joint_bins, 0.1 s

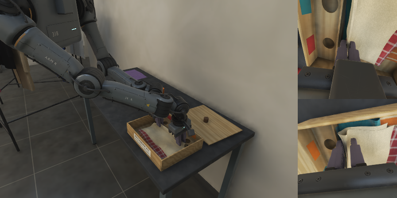R joints 41 -7 -12 34 -19 -66 -104, 634 -70 810, 12 12 -98, -69 -70 -17, 17. L joints 21 -9 -35 64 42 -83 -50, 515 48 810, 12 12 -98, -69 -70 -17, 7. Torso joints 523. Base. Camera 619 -746 1402, -18 86 -48, 98 21 1

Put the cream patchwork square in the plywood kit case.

127 128 129 129 127 130 128 76 129 129 126 128 129 129 129 74 128 128 128 128
